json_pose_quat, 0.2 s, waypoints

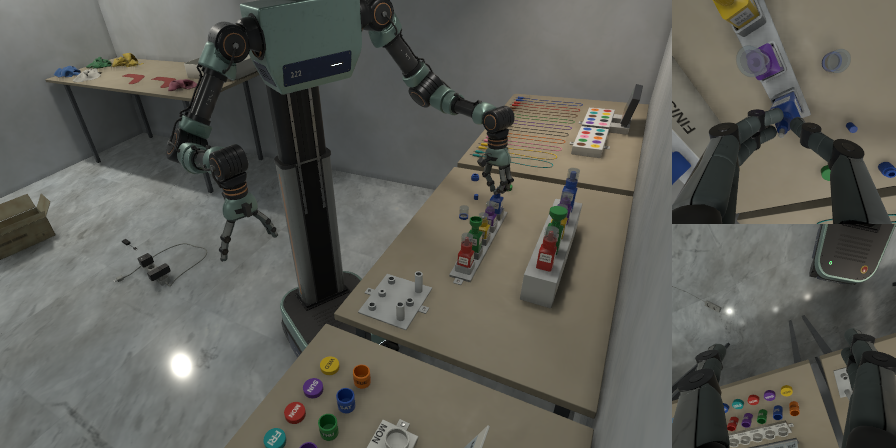R 410 -386 222, 0 0 -100, -21 98 0, 126, tips 0 -75 146, 12 74 147, -12 74 147. L 459 441 120, 9 0 -100, -100 -3 -9, 11, tips 0 15 146, 12 -9 145, -12 -16 147. Base. Camera 1404 -583 897, -76 35 -55, 47 88 -9
{"right": {"position": [0.410, -0.386, 0.222], "rotation": [0.001, -0.107, 0.994, -0.001], "gripper": 0.126, "thumb": [0.000, -0.075, 0.146], "index": [0.012, 0.074, 0.147], "middle": [-0.012, 0.074, 0.147]}, "left": {"position": [0.459, 0.441, 0.120], "rotation": [0.034, -0.718, 0.695, -0.033], "gripper": 0.011, "thumb": [0.000, 0.015, 0.146], "index": [0.012, -0.009, 0.145], "middle": [-0.012, -0.016, 0.147]}, "base": [0.000, 0.000, 0.000]}

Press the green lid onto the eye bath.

{"right": {"position": [0.410, -0.387, 0.222], "rotation": [0.000, -0.104, 0.995, -0.001]}, "left": {"gripper": 0.019, "thumb": [0.000, 0.018, 0.146], "index": [0.012, -0.017, 0.147], "middle": [-0.012, -0.018, 0.146]}, "base": [0.000, -0.001, 0.000]}
